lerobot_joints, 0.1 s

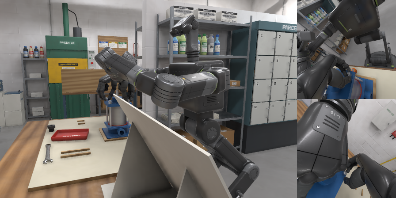R joints 93 30 -71 118 56 -92 67, 476 -43 184, 11 2 -99, 97 24 11, 14, tips 6 32 123, 24 61 125, 7 61 125, -9 40 63, -21 39 57. L joints 89 25 -65 87 126 -100 -69, 396 44 187, -8 -7 -99, 77 63 -11, 7, tips 14 -35 124, 24 -62 126, 6 -52 123, -10 -41 59, -21 -40 53. Torso joints 245. Base. Camera 647 972 343, -35 -92 -16, -93 36 1
{"right_j1.pos": 93.2, "right_j2.pos": 30.5, "right_j3.pos": -71.2, "right_j4.pos": 117.9, "right_j5.pos": 55.7, "right_j6.pos": -92.2, "right_j7.pos": 67.3, "right_grip.pos": 15, "right_thumb_x.pos": 5.5, "right_thumb_y.pos": 32.4, "right_thumb_z.pos": 123.4, "right_index_x.pos": 23.7, "right_index_y.pos": 61.5, "right_index_z.pos": 125.3, "right_middle_x.pos": 6.6, "right_middle_y.pos": 61.4, "right_middle_z.pos": 125.1, "right_ring_x.pos": -9.4, "right_ring_y.pos": 39.5, "right_ring_z.pos": 63.3, "right_little_x.pos": -21.3, "right_little_y.pos": 38.8, "right_little_z.pos": 57.0, "left_j1.pos": 89.0, "left_j2.pos": 25.2, "left_j3.pos": -65.0, "left_j4.pos": 87.1, "left_j5.pos": 126.4, "left_j6.pos": -99.8, "left_j7.pos": -68.8, "left_grip.pos": 7, "left_thumb_x.pos": 14.5, "left_thumb_y.pos": -35.2, "left_thumb_z.pos": 124.4, "left_index_x.pos": 24.0, "left_index_y.pos": -62.0, "left_index_z.pos": 126.2, "left_middle_x.pos": 5.6, "left_middle_y.pos": -52.0, "left_middle_z.pos": 122.5, "left_ring_x.pos": -9.6, "left_ring_y.pos": -40.6, "left_ring_z.pos": 59.2, "left_little_x.pos": -21.2, "left_little_y.pos": -39.8, "left_little_z.pos": 53.4, "t1.pos": 244.7, "forward.pos": 0.0, "left.pos": 0.0, "turn_left.pos": 0.0}

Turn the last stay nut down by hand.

{"right_j1.pos": 93.3, "right_j2.pos": 30.0, "right_j3.pos": -71.2, "right_j4.pos": 117.6, "right_j5.pos": 56.2, "right_j6.pos": -92.3, "right_j7.pos": 67.3, "right_grip.pos": 18, "right_thumb_x.pos": 20.5, "right_thumb_y.pos": 29.4, "right_thumb_z.pos": 124.4, "right_index_x.pos": 24.0, "right_index_y.pos": 63.2, "right_index_z.pos": 125.2, "right_middle_x.pos": 6.7, "right_middle_y.pos": 62.2, "right_middle_z.pos": 125.1, "right_ring_x.pos": -9.4, "right_ring_y.pos": 39.6, "right_ring_z.pos": 64.5, "right_little_x.pos": -21.3, "right_little_y.pos": 38.9, "right_little_z.pos": 58.4, "left_j1.pos": 88.9, "left_j2.pos": 25.5, "left_j3.pos": -65.2, "left_j4.pos": 87.6, "left_j5.pos": 126.2, "left_j6.pos": -99.9, "left_j7.pos": -68.4, "left_grip.pos": 14, "left_thumb_x.pos": 15.5, "left_thumb_y.pos": -32.2, "left_thumb_z.pos": 123.4, "left_index_x.pos": 24.0, "left_index_y.pos": -64.3, "left_index_z.pos": 126.2, "left_middle_x.pos": 6.6, "left_middle_y.pos": -60.0, "left_middle_z.pos": 124.5, "left_ring_x.pos": -9.6, "left_ring_y.pos": -40.6, "left_ring_z.pos": 59.2, "left_little_x.pos": -20.9, "left_little_y.pos": -39.8, "left_little_z.pos": 53.5, "t1.pos": 244.7, "forward.pos": -0.1, "left.pos": 0.1, "turn_left.pos": 0.0}
